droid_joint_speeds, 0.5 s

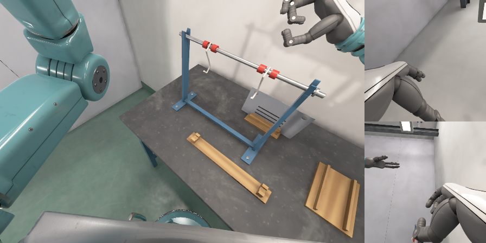R joints 76 64 -60 97 -9 35 134, 543 -176 1170, 2 93 -36, 66 26 71, 17, tips 17 25 106, 17 70 108, 6 44 74. L joints 88 0 -12 119 10 -96 96, 520 91 1438, 63 -78 2, -75 -62 -22, 96, tips 15 12 123, 21 -106 124, 4 -106 125. Torso joints 261. Base. Camera 159 6 1305, 58 5 -81, 9 -100 0

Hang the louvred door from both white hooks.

[0.00, 0.01, 0.00, 0.01, 0.00, -0.01, 0.00, 0.82, 0.000, 0.000, 0.000, 0.000, 0.000, 0.000, 0.000, 0.000, 0.000, 0.00, 0.00, 0.00, 0.01, 0.00, -0.01, 0.00, 0.00, 0.000, 0.000, 0.000, 0.000, 0.000, 0.000, 0.000, 0.000, 0.000, 0.000, 0.036, -0.107, 0.297]
